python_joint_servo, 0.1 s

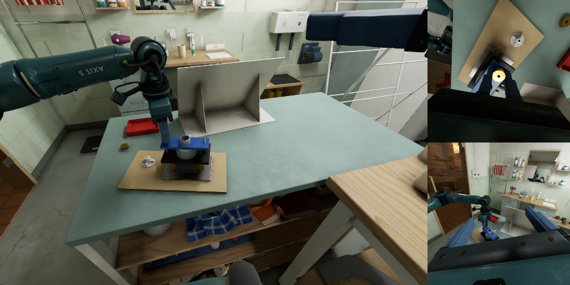R joints 69 31 -7 138 -107 84 13, 361 -92 438, 63 78 -7, 75 -58 32, 110. L joints 102 42 -93 92 -81 94 168, 497 203 140, 1 0 -100, 88 47 0, 25. Torso joints 357. Base. Camera 114 12 437, 77 11 -62, 14 -99 0
right.servo_j([1.197, 0.537, -0.130, 2.408, -1.875, 1.469, 0.228])
right.gripper.move(0.110)
left.servo_j([1.773, 0.729, -1.616, 1.604, -1.420, 1.649, 2.941])
left.gripper.move(0.025)
torso.move(0.357)
base.move(0.000, 0.000, 0.000)

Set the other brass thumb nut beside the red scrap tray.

right.servo_j([1.196, 0.538, -0.128, 2.409, -1.875, 1.470, 0.229])
left.servo_j([1.806, 0.725, -1.632, 1.596, -1.396, 1.655, 2.935])
left.gripper.move(0.000)
